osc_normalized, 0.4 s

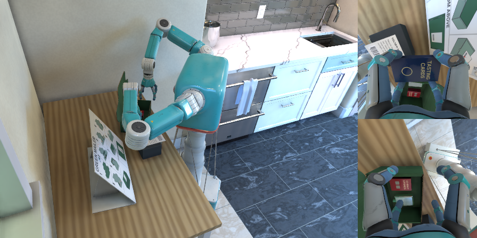R 346 -58 933, 0 0 -100, -83 56 0, 100, tips 0 -57 123, 57 0 123, 0 57 123, -57 0 124. L 315 301 975, -1 1 -100, 41 91 0, 83, tips 0 49 123, 47 0 123, 0 -47 123, -45 0 123. Base. Camera -99 1305 1870, 13 -78 -62, -97 -22 7

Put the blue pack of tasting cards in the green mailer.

[0.000, 0.000, 0.000, 0.000, 0.000, 0.000, -0.60, 0.000, 0.000, 0.000, 0.000, 0.000, 0.000, 0.000, 0.000, 0.000, 0.000, 0.000, 0.000, 0.064, -0.542, -0.149, 0.011, 0.003, -0.106, -0.09, 0.000, 0.000, 0.000, 0.000, 0.000, 0.000, 0.006, 0.000, 0.000, 0.000, 0.000, 0.000, 0.000, 0.000, 0.000]
